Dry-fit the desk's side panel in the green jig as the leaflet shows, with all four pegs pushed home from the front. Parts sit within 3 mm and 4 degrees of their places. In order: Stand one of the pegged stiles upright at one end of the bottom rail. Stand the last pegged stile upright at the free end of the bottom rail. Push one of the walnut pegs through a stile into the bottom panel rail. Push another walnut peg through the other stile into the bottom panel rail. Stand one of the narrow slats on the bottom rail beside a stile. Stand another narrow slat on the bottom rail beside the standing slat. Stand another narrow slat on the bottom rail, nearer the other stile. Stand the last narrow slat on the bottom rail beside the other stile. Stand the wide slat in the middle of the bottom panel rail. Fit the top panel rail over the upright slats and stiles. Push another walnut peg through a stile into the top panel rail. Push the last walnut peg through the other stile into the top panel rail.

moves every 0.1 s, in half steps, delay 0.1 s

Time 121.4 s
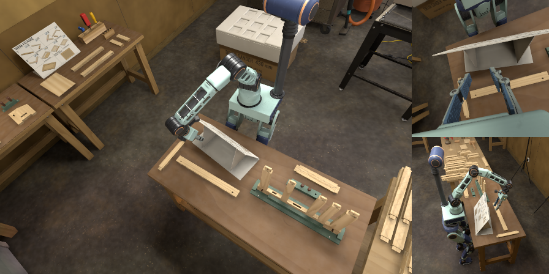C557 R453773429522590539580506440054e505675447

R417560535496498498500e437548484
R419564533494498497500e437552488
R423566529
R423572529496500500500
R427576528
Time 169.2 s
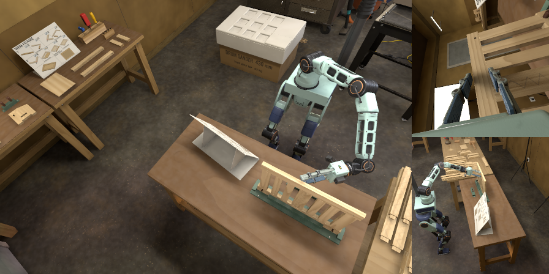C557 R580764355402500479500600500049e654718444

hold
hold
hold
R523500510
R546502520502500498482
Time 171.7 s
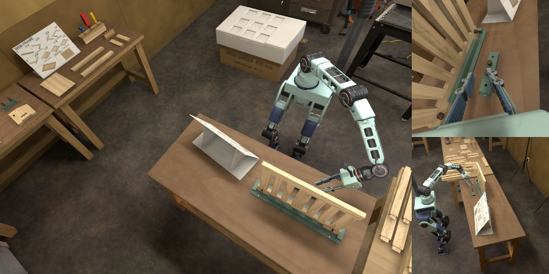C557 R615815366427568501511511599036e645725439

R499514506512498495500
hold
hold
hold
hold
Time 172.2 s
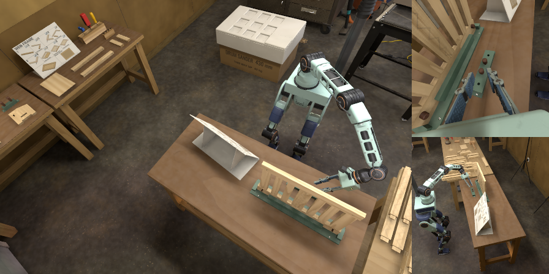C557 R616818367430571507509499600036e643729438

R490508503
R477518506498498502500
R469526505
R470530503
R474526502
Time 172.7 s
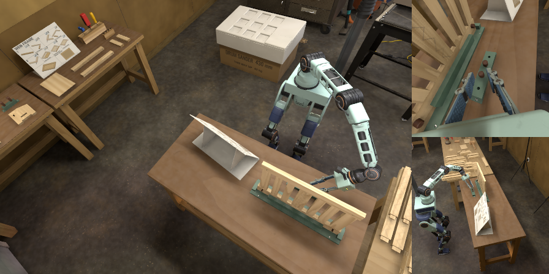C557 R611822368429570505508501600036e641729438

R482518502
R492508501
hold
hold
R500500500500500500464
hold
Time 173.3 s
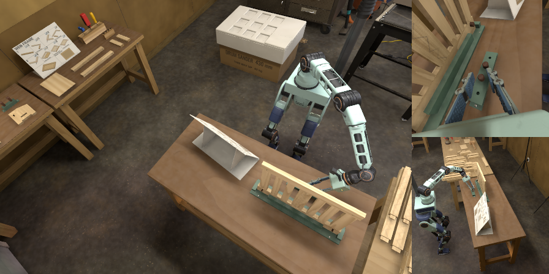C557 R607826368429570505508501600036e639730438

hold
hold
hold
hold
hold
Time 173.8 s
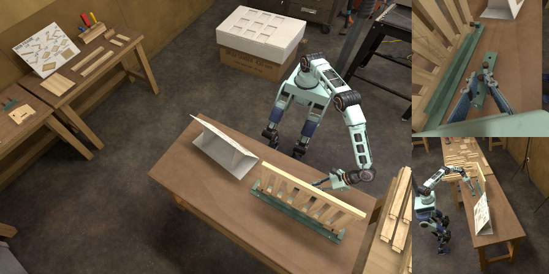C557 R607826368429570505508501600017e639730437

hold
R500474500
R502446498
R506434497494506497500
R513440493488514495500
R520450484478522494500
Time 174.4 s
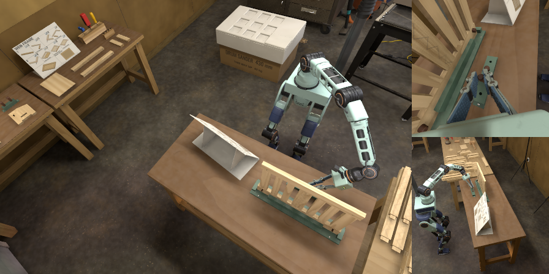C557 R608817368430571505509502600017e639723439

R524464478469530491500
R528470474465532491500
R529470472463532489500
R527470472465532489500
R525468472463532489500
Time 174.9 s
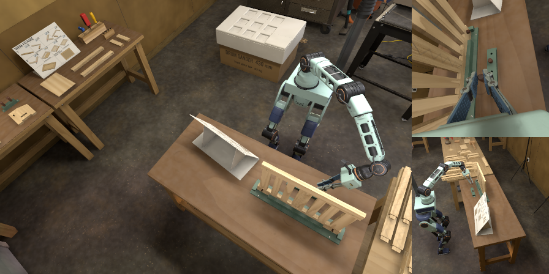C557 R615806362437577502536527589017e640718440

R525466472463532489500
R522466474463530489500
R521462472463528487500
R522462474463528487500
R522460474463530487500
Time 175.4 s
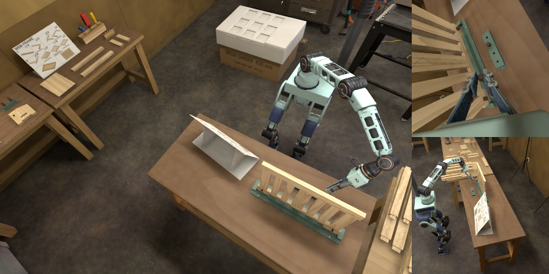C557 R621796354445583491563548560017e640712443

R522460474463530487500
R520458474463528485500e497466514
R518458474463528485500e497466516
R518458474461528484500
R520458476461528484500
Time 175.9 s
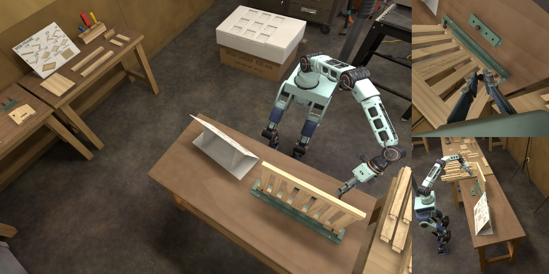C557 R627785347452584476582553521017e641703447

R520458478463528483500
R518458478463528483500
R516458477463528483500
R518460480464528481500
R516462481464528479500
